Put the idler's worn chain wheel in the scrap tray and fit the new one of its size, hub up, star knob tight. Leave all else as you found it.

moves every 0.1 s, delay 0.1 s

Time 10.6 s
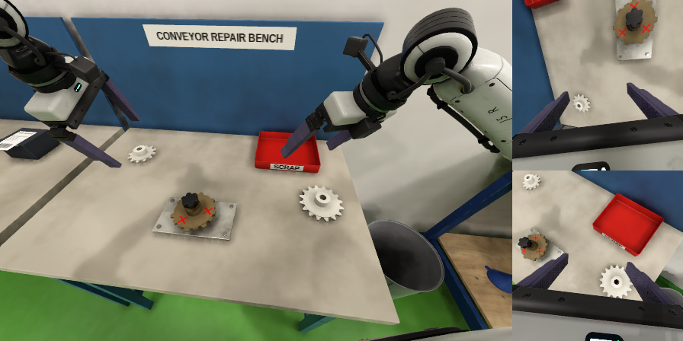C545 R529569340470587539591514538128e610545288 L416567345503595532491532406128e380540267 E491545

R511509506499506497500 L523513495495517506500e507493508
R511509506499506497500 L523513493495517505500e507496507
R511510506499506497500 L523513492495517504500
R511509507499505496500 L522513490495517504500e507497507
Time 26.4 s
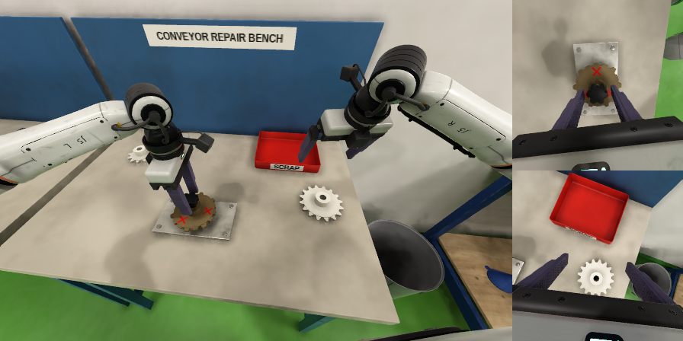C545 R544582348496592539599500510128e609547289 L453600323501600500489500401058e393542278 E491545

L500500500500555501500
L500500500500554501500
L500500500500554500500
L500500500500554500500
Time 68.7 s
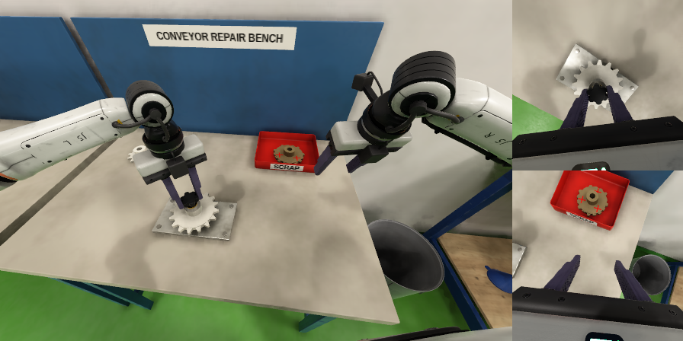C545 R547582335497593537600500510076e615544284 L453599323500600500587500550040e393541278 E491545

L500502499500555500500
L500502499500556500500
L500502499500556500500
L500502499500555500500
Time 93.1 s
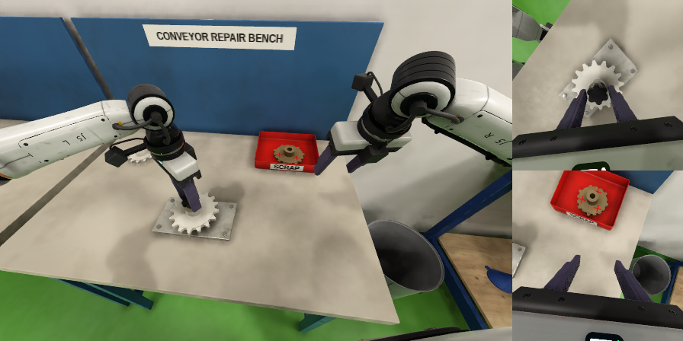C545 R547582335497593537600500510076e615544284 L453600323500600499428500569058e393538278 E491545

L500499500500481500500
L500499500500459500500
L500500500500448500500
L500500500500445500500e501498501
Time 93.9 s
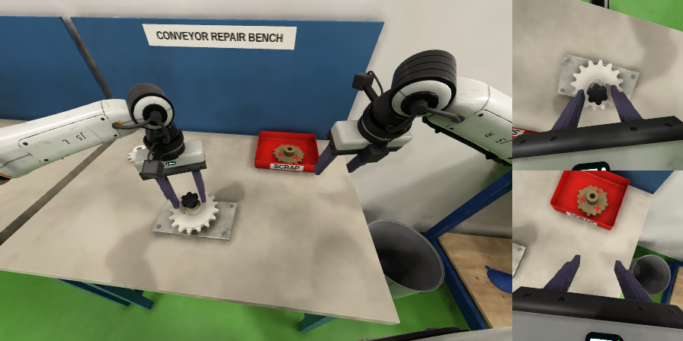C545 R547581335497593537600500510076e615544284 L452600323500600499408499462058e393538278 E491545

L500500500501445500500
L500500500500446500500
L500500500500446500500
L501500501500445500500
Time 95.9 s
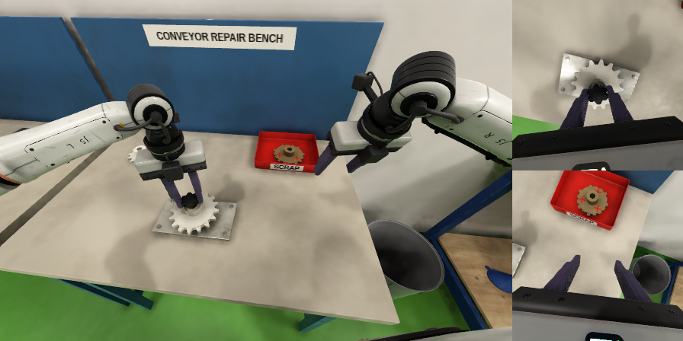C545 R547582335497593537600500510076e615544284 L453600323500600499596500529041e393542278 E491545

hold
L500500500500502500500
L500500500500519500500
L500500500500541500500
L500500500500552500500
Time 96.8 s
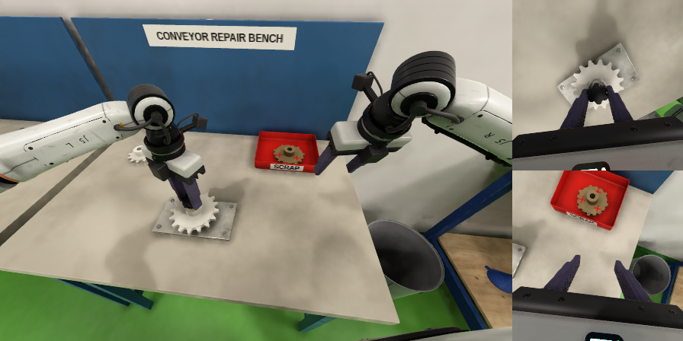C545 R547582336497593537600500510076e615544284 L453600323500600499580500440040e393541278 E491545

L500500500500555500500
L500500500500555500500
L500500500499555500500
L500500500499554500500
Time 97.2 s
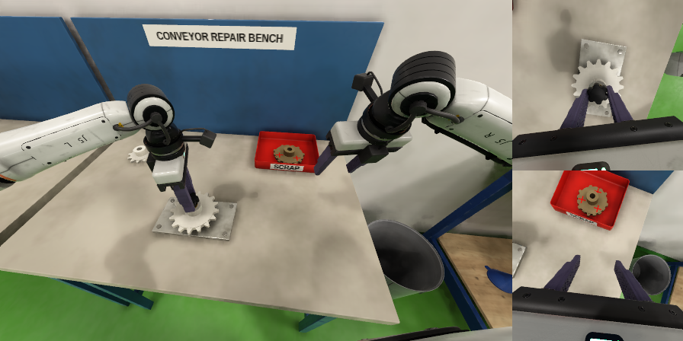C545 R547582335497593537600500510076e615544284 L453600323500600500509500400040e393540278 E491545

L500500500500554500500
L500500499500555500500
L500500499499555500500
L500500499499554500500
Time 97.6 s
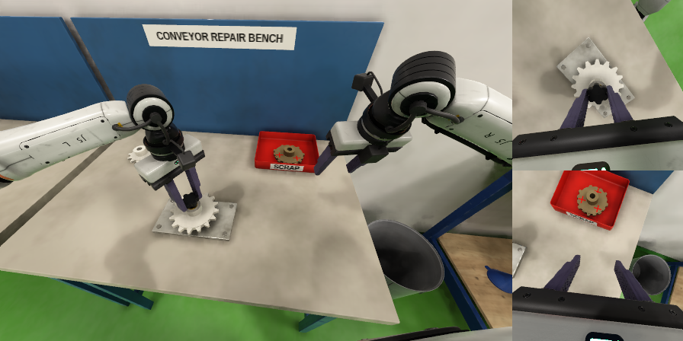C545 R547582335497593537600500510076e615544284 L453600323500600500432500426040e393539278 E491545

L500500499500552500500
L500500499499544501500
L500500499499535501500
L500500499500531501500
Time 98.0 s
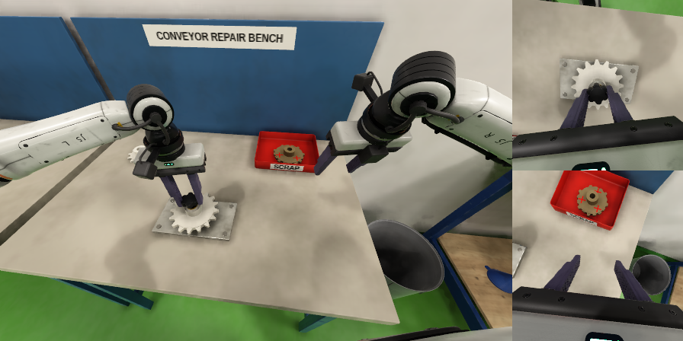C545 R547582335497593537600500510076e615544284 L453600323500600500400500493040e393539278 E491545

L500500499500530501500
L499500499500521501500
hold
hold
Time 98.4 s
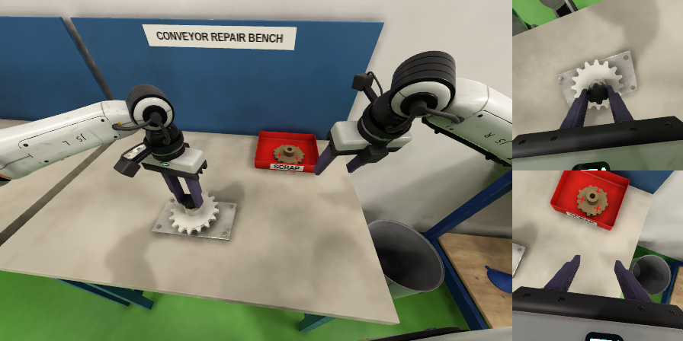C545 R547582335496593537600500510076e615544284 L453600323500600500404500529042e393539278 E491545

L500500500500504500530
hold
hold
hold
hold
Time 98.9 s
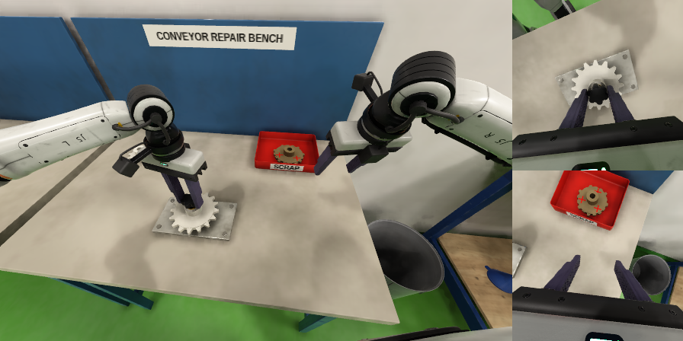C545 R547582335497593537600500510076e615544284 L453600323500600500405500531054e393539278 E491545

hold
hold
L500492500
L499481500
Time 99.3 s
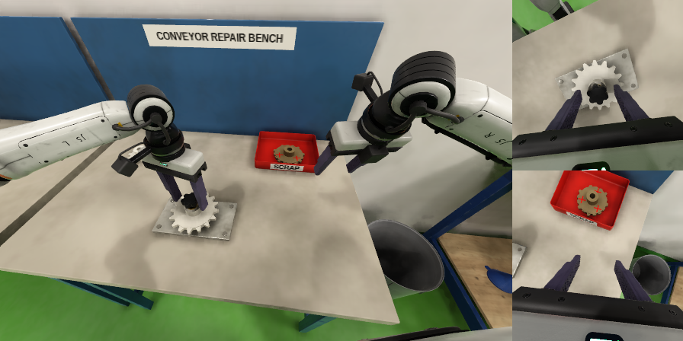C545 R547582335497593537600500510076e615544284 L453600323500600500406500534072e393538278 E491545

L492471498501500501500
L481466497504500502500
L466472495507500503500
L454482493509500504500
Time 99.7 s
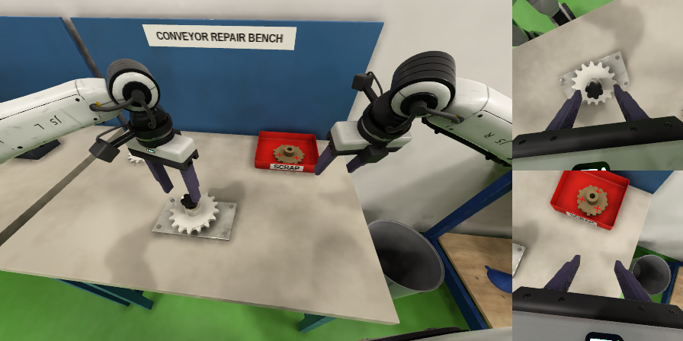C545 R547582335496593537600500510076e615544284 L448589322498600503406498534072e390533276 E491545

L449487492509500504500
L449488492510500504500
L449488492510500505500
L449488491510500505500
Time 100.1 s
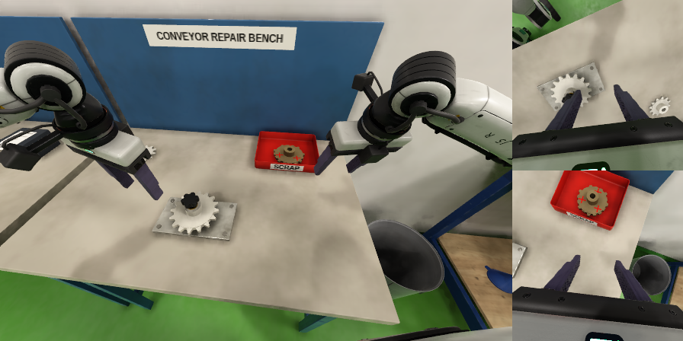C545 R547582335496593537600500510076e615544284 L427582319493598518406487533072e375531261 E491545

L451488492510500504500e478496454
L453488492509500504500
L462490494507500504500
L473493496505500503500
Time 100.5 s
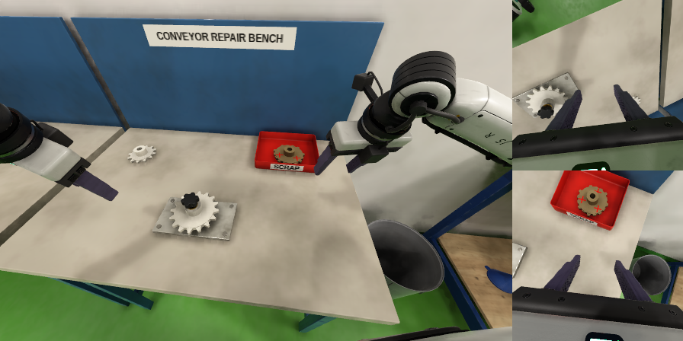C545 R547582336496593537600500510076e615544284 L405576315487593533408476530072e364530240 E491545

L485497498503500502500
L495499499
hold
hold
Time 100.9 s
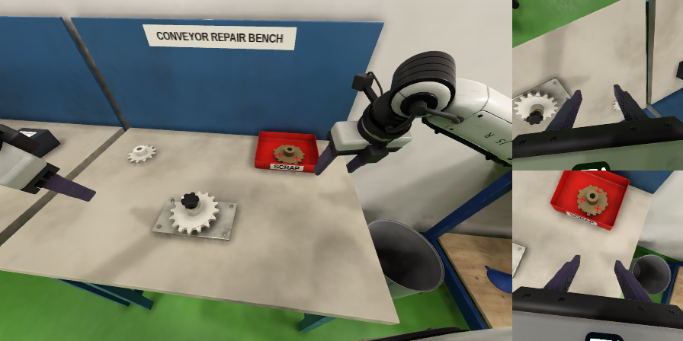C545 R547582336496593537600500510076e615544284 L398574314484591538408472529072e362530232 E491545

hold
hold
hold
hold
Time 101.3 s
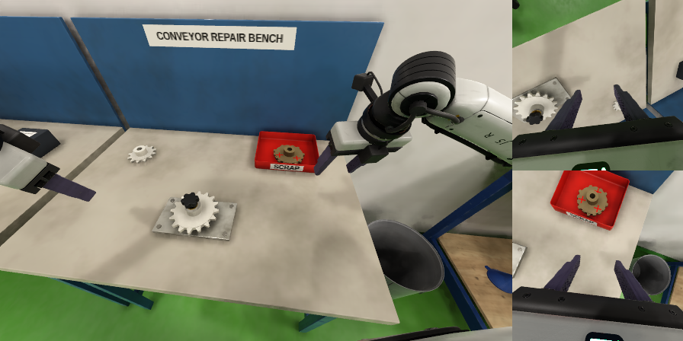C545 R547582335497593537600500510076e615544284 L398574314484591538408472529072e362530232 E491545

hold
hold
hold
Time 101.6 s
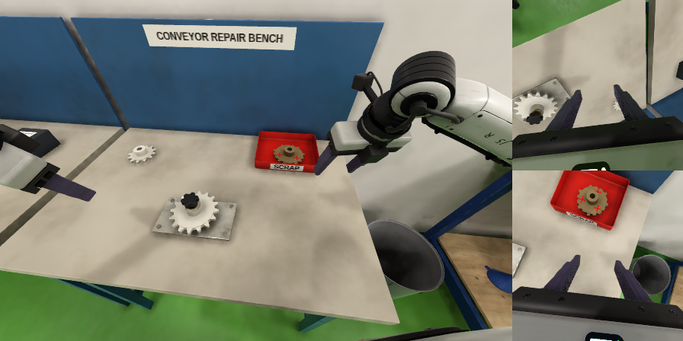C545 R547582335497593537600500510076e615544284 L398574314484591538408472529072e362530232 E491545

hold
hold
hold
hold
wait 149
done
